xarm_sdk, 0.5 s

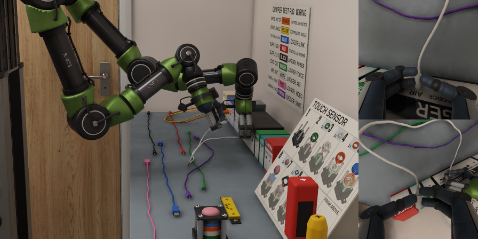R 574 -47 130, 52 26 -81, 9 93 35, 4, tips 0 -10 125, 12 10 130, -12 12 130. L 675 119 43, 1 -24 -97, 1 97 -24, 4, tips 0 11 126, 12 -9 129, -12 -11 130. Base. Camera 377 -1596 527, 4 97 -23, 100 -4 1
right.set_servo_cartesian([574.0, -46.6, 130.3, 156.5, 27.5, 163.0])
right.set_gripper_position(27)
right.move_thumb(0.0, -10.4, 125.3)
right.move_index(11.5, 9.8, 129.6)
right.move_middle(-11.5, 11.6, 130.0)
left.set_servo_cartesian([674.7, 119.5, 42.7, -166.4, 0.7, 179.5])
left.set_gripper_position(27)
left.move_thumb(0.0, 11.0, 126.1)
left.move_index(11.5, -9.3, 129.5)
left.move_middle(-11.5, -10.8, 130.5)
base.move(0.0, 0.0, 0.0)

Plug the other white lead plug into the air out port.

right.set_servo_cartesian([601.9, -43.4, 110.8, 158.7, 11.8, 182.1])
right.set_gripper_position(0)
right.move_thumb(0.0, -3.2, 121.5)
right.move_index(11.5, 2.4, 125.8)
right.move_middle(-11.5, 3.3, 125.6)
left.set_servo_cartesian([628.3, 137.0, 80.0, -167.1, 4.0, 181.2])
left.set_gripper_position(128)
left.move_thumb(0.0, 19.0, 129.5)
left.move_index(11.5, -17.4, 130.5)
left.move_middle(-11.5, -17.3, 130.5)
base.move(-0.3, 0.0, 0.0)
